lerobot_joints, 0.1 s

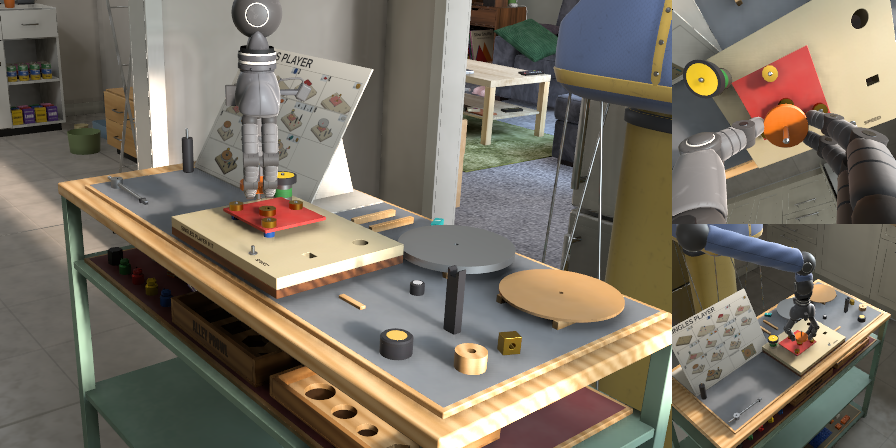R joints 101 37 -117 95 -70 7 86, 810 -257 126, 0 -1 -100, 49 87 -1, 50, tips 0 -36 176, 15 36 178, -15 36 178. Torso joints 811. Base. Camera 1512 808 500, -60 -73 -33, -78 62 3
{"j1.pos": 101.4, "j2.pos": 37.1, "j3.pos": -116.8, "j4.pos": 95.0, "j5.pos": -70.0, "j6.pos": 6.9, "j7.pos": 86.3, "grip.pos": 33, "thumb_x.pos": 0.0, "thumb_y.pos": -35.8, "thumb_z.pos": 176.3, "index_x.pos": 15.2, "index_y.pos": 36.5, "index_z.pos": 177.6, "middle_x.pos": -15.2, "middle_y.pos": 36.2, "middle_z.pos": 178.0, "t1.pos": 810.8, "forward.pos": 0.0, "left.pos": 0.0, "turn_left.pos": 0.0}

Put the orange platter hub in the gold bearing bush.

{"j1.pos": 101.2, "j2.pos": 37.6, "j3.pos": -116.6, "j4.pos": 95.9, "j5.pos": -69.6, "j6.pos": 6.3, "j7.pos": 87.3, "grip.pos": 23, "thumb_x.pos": 0.0, "thumb_y.pos": -21.0, "thumb_z.pos": 172.4, "index_x.pos": 15.2, "index_y.pos": 25.0, "index_z.pos": 175.1, "middle_x.pos": -15.2, "middle_y.pos": 24.3, "middle_z.pos": 175.1, "t1.pos": 810.7, "forward.pos": 0.0, "left.pos": 0.0, "turn_left.pos": 0.0}
